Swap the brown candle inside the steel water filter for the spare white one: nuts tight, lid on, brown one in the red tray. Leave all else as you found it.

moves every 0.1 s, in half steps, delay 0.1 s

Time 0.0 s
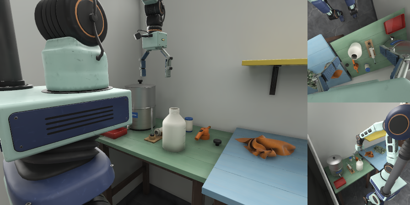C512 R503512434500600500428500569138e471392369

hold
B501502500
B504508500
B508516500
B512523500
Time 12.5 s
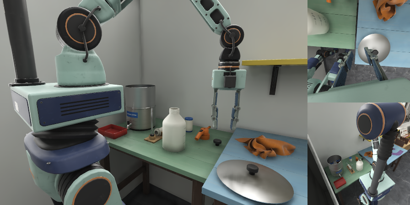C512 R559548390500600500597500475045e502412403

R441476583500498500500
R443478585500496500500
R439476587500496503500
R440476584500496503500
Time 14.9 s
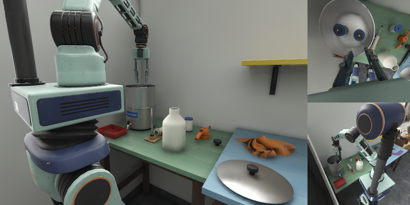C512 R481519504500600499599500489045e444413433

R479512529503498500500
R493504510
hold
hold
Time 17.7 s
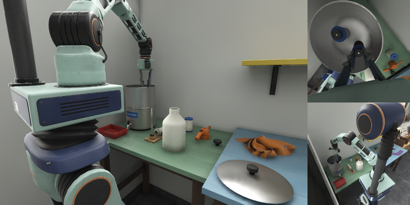C512 R489534512500600500583500556027e455423442

R500498500500390500500
R500498500500392500500
R500498500500390500500
R502498499501392502500
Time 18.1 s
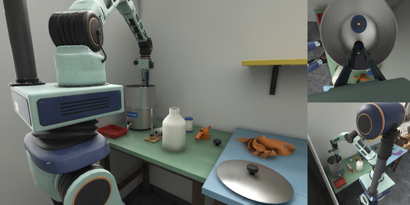C512 R489534512500600499514501599027e461422440

R502498499501390502500
R502498499500388500500
R502498499500390500500
R502498499501392502500
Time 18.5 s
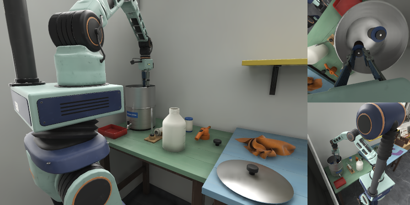C512 R489534512500600499435501576027e468421438

R502498499500392500500
R503498498500392500500
R503498498500390500500
R503498498500390500500
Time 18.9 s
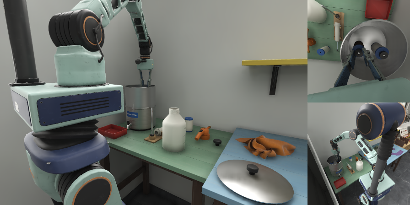C512 R488534512500600500400500504027e474422436

R503496498500390500500
R505496497500392500500
R505496497500390500500
R506496498500390500500
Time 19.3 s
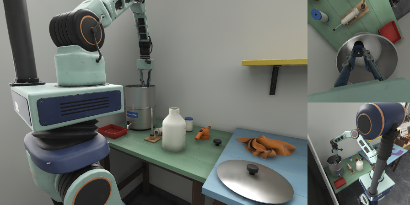C512 R488534512500600500430500429027e481423435

R506496498500390500500
R506496498500392500500
R506496498500392500500
R506496498500390500500
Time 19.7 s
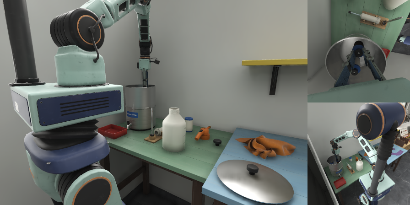C512 R488534512500600500506500400027e487425433

R507496500502390499500
R507496500502390499500
R507496500502392499500
R507496500502394499500
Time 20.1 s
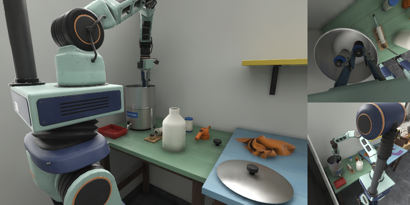C512 R488534512500600500579500438027e493429432

R507496500502414499500
R507496500502436499500
R507496500502466499500
R507496500502490499511
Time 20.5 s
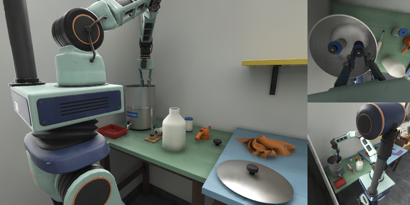C512 R488534512500600500599500483027e497431431

hold
hold
hold
R497502500
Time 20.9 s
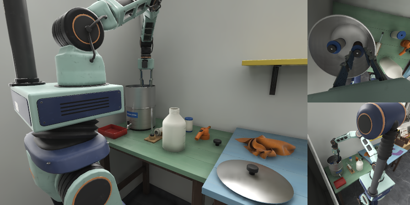C512 R489534512500600500599500483038e497431431

hold
hold
hold
R500500500498546501500
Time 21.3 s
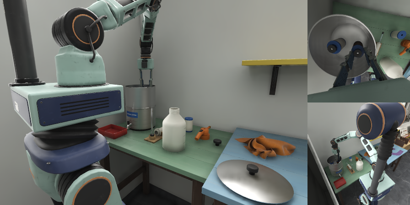C512 R489534512500600500599500483038e497431431

R500500500498592501500
R498500501500608500500
R498500501502610499500
R499500498500608500500e478486503
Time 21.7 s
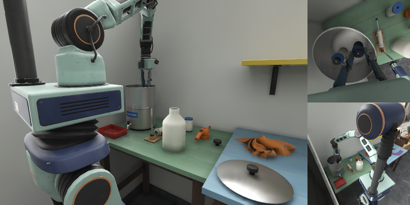C512 R489534512500600500560500420038e491427432

R500498500500610500500
R500500500500608500500
R498500501500608500500
R500500500500610500500
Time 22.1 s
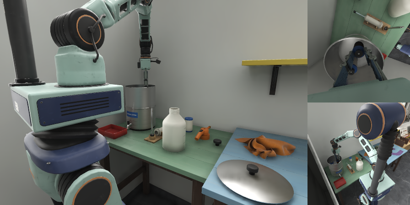C512 R489534512500600500480500402038e485424433

R500500500500608500500
R500500500501608502500
R500500500500610500500
R500500500500610500500
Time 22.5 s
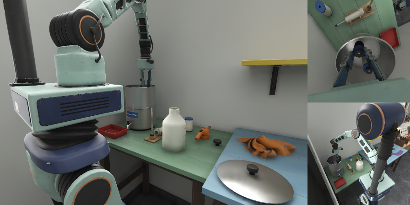C512 R489534512500600500414500449038e479422435

R498500501500610500500
R499500498500608500500
R500500500500608500500
R500500500500608500500
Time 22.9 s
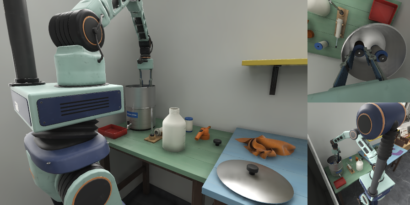C512 R489534512500600500405500530038e472421437

R500500500500608500500
R500500500501608502500
R500500500501608502500
R499500498498610501500
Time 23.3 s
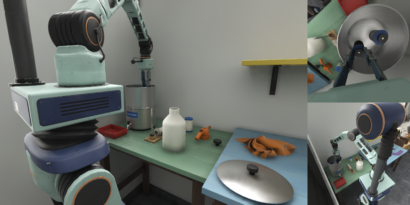C512 R489534512500600500458500591038e466421438

R497500500498608501500
R498502501500608500500
R500502500500608500500
R500500500500610500500
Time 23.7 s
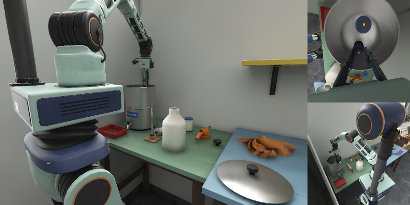C512 R489534512500600500539500592038e459422440

R500500500500610500500
R500500500500608500500
R500500500498608501500
R500500500498610501500
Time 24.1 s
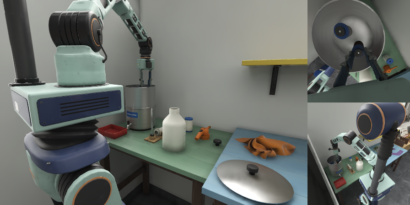C512 R489534512500600500594500534038e453423442

R500502500500606500500
R500500500500590500500
R499500498500566500500
R500500500500534500500
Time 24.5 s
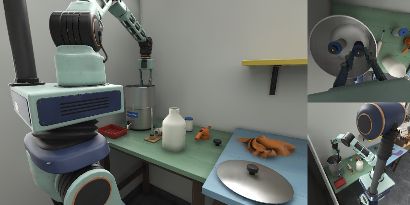C512 R489534512500600500595500468038e448425443

hold
R500500500
R500500500499500498462
hold
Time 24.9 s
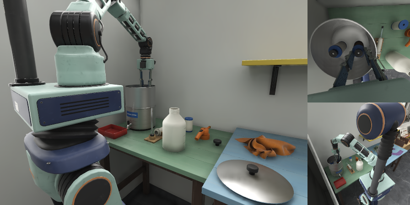C512 R489534512500600500593500463037e447425444

hold
hold
hold
hold
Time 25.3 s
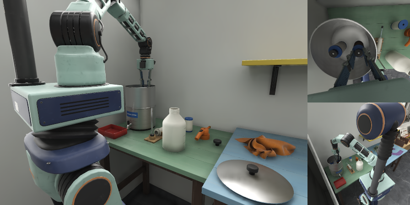C512 R489534512500600500593500463028e447426444

hold
hold
R500500500500452500500
R500500500500406500500
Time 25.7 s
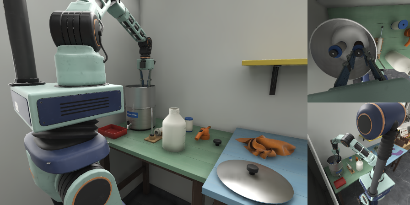C512 R489534512500600500597500477028e449425443

R500500500500394500500
R500500500500390500500
R500500500500390500500
R500500500500390500500
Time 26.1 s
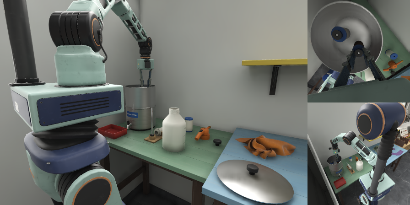C512 R489534512500600500583500555028e455423442

R500500500500388500500
R500498500501392502500
R500498500501390502500
R500498500500390500500
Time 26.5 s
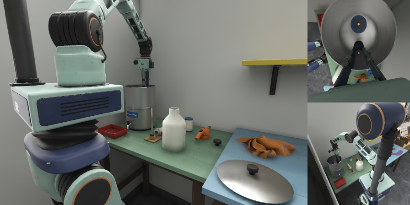C512 R489534512500600499515501599028e461422440

R500498500502388499500
R500498500500392500500
R500498500500390500500
R499498498501390502500
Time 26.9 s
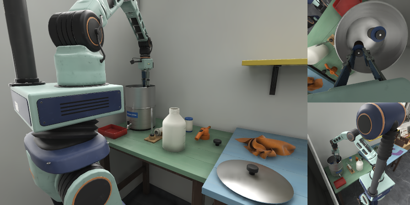C512 R488534512501600500435501576028e467421438

R499498498500392500500
R499498498500390500500
R500498500500390500500
R500498500500392500500
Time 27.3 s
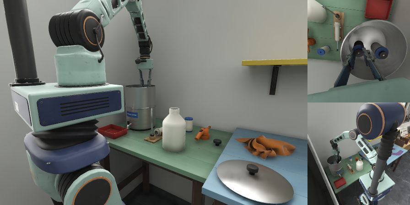C512 R488534512500600500400500504028e474421436

R500498500500390500500
R500498500500390500500
R500498500500388500500
R500498500500390500500
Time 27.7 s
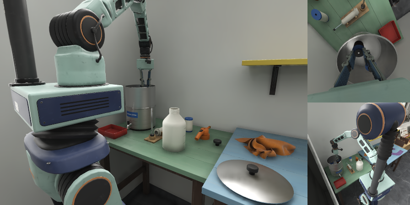C512 R488534512500600500430500428028e481423434

R500498500500390500500
R500498500500392500500
R500498500502390499500
R500498500502390499500
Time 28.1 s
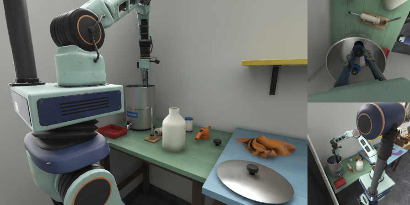C512 R488534512500600500506500400028e487425433

R500498500500390500500
R500498500500390500500
R500498500500392500500
R500498500500394500500
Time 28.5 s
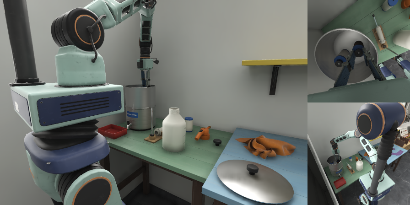C512 R488534512500600500579500438028e493428432

R500498500500414500500
R500496500500434500500
R500496500500464500500
R500498500500488500510
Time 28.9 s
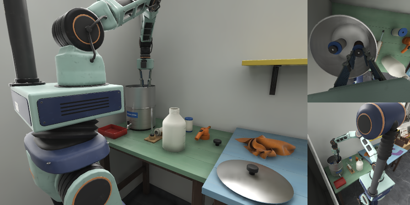C512 R488534512500600500598500483028e496431431

hold
R500498500
R500500500500502500500
hold
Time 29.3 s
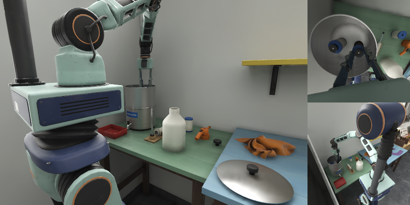C512 R488533512500600500599500484038e496431431

hold
R499502498500546500500
R499502498500592500500
R498500501500606500500e481486504
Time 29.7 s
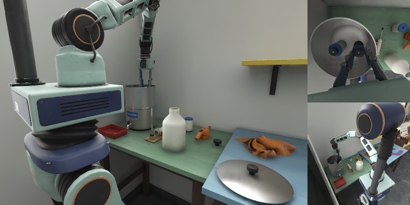C512 R488534512500600500587500451038e494429431

R500498500500610500500
R501500502500610500500
R500500500500608500500
R500500500500610500500
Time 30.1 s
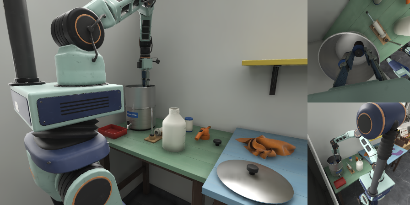C512 R488533512500600500523500403038e489426433

R500500500500610500500
R500498500500608500500
R500500500500610500500
R500500500500608500500
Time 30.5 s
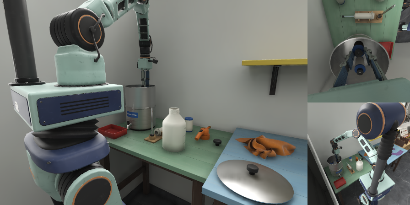C512 R488533512500600500443500418038e482423434

R500500500501610502500
R500500500500610500500
R500500500500610500500
R500500500500608500500
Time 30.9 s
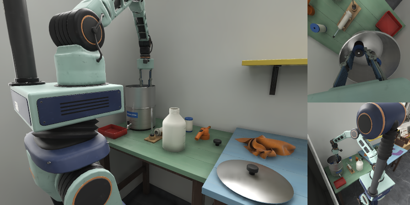C512 R488533512500600500401500488038e475421436

R500500500500608500500
R500500500500610500500
R500500500500610500500
R500500500500608503500
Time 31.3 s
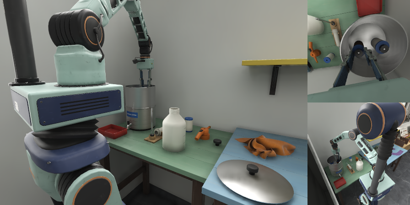C512 R488533512501600500425500566038e469421437

R500500500501608502500
R502502499500610500500
R499500498498610501500
R500500500498610501500
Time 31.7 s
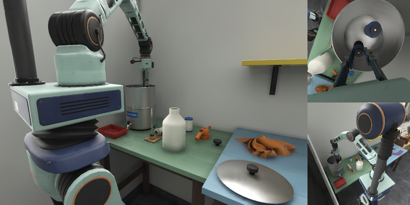C512 R488533512500600500498500600038e463421439

R500500500500608500500
R500500500500610500500
R500500500500610500500
R500502500500610500500
